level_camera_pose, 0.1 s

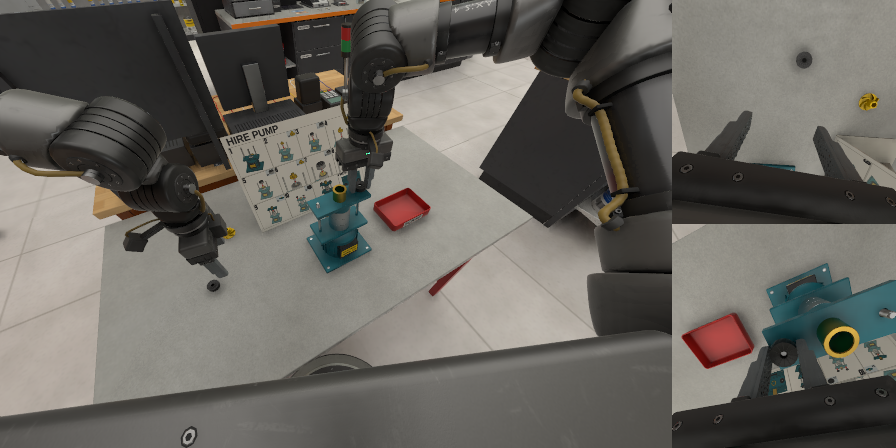R 58 378 410, 0 100 0, -93 0 -36, 30. L -258 438 246, 0 100 1, -37 -1 93, 76. Base. Head -6 53. Camera 607, 0 79 61, 100 0 0
R515595352500600500407500464030 L436610311500600501463499593076 B500500500 E500500

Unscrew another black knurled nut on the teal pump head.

R515595352500600500407500464019 L443599312500600500463500593076
